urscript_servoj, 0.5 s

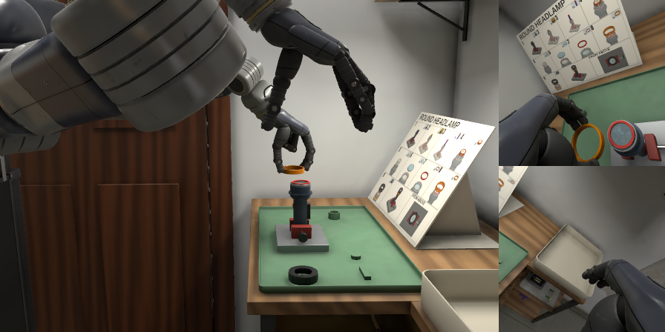R joints 41 103 -55 111 79 -106 67, 433 -130 317, 0 0 -100, 100 0 0, 96, tips 15 -12 123, 21 106 124, 4 106 125, -13 107 122, -28 104 102. L joints 75 87 -80 120 57 -88 69, 444 320 171, 0 1 -100, -90 -45 0, 47, tips 15 -15 124, 24 -78 125, 7 -78 125, -10 -43 56, -22 -42 51. Torso joints 545. Base. Camera 357 -712 372, -1 98 -19, 100 1 -2
servoj([0.7194, 1.7890, -0.9537, 1.9458, 1.3796, -1.8453, 1.1610]) # right
rq_move(0) # right
set_thumb([0.015, -0.012, 0.123]) # right
set_index([0.021, 0.106, 0.124]) # right
set_middle([0.004, 0.106, 0.125]) # right
set_ring([-0.013, 0.107, 0.122]) # right
set_little([-0.028, 0.104, 0.102]) # right
servoj([1.3073, 1.5113, -1.3891, 2.0971, 0.9959, -1.5339, 1.2010]) # left
rq_move(129) # left
set_thumb([0.015, -0.015, 0.124]) # left
set_index([0.024, -0.078, 0.125]) # left
set_middle([0.007, -0.078, 0.125]) # left
set_ring([-0.010, -0.043, 0.056]) # left
set_little([-0.022, -0.042, 0.051]) # left
set_torso([0.545])
set_base([0.000, 0.000, 0.0000])

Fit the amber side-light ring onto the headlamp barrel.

servoj([0.7211, 1.7860, -0.9555, 1.9509, 1.3780, -1.8439, 1.1636]) # right
servoj([1.1756, 1.5048, -1.4091, 2.0943, 0.9759, -1.5339, 1.2311]) # left
rq_move(168) # left
set_thumb([0.016, -0.024, 0.123]) # left
set_index([0.024, -0.073, 0.124]) # left
set_middle([0.007, -0.074, 0.124]) # left
set_little([-0.021, -0.041, 0.051]) # left
set_torso([0.546])
